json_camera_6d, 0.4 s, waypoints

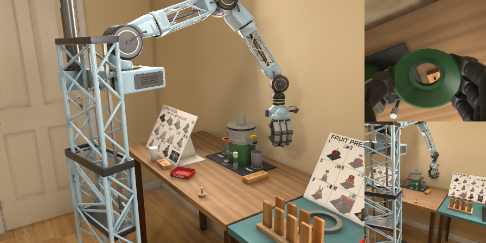R 474 87 1640, 6 97 24, 11 23 -97, 83, tips 0 -55 176, 30 40 178, 0 52 180, -30 40 178. Camera 707, -5 -97 -25
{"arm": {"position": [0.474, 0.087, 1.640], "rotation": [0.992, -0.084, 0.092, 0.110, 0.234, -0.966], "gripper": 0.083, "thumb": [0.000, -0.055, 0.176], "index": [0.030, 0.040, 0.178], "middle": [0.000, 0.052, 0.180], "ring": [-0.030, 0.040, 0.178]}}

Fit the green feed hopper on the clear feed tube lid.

{"arm": {"position": [0.397, -0.034, 1.699], "rotation": [0.975, -0.102, 0.195, 0.214, 0.224, -0.951], "gripper": 0.068, "thumb": [0.000, -0.037, 0.175], "index": [0.030, 0.028, 0.176], "middle": [0.000, 0.043, 0.180], "ring": [-0.030, 0.028, 0.177]}}
